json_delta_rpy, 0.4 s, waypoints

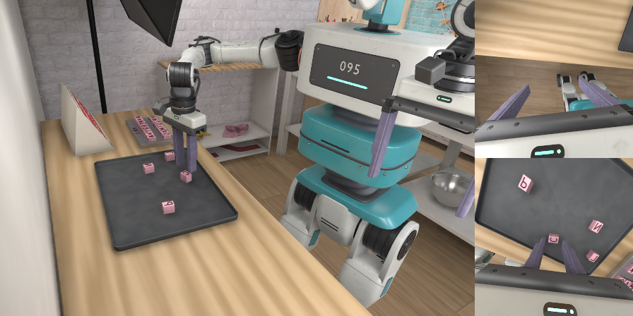R 359 -322 56, -4 0 -100, 11 -99 0, 42. L 290 241 255, 0 0 -100, 4 -100 0, 128. Base. Camera 810 375 530, -60 -64 -48, -75 66 6

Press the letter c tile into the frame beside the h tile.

{"right": {"position": {"x": 0.9, "y": 2.1, "z": -4.0}, "rotation": {"roll": 0.0, "pitch": 0.0, "yaw": 0.5}}, "left": {"position": {"x": -0.1, "y": 0.0, "z": 0.0}}}
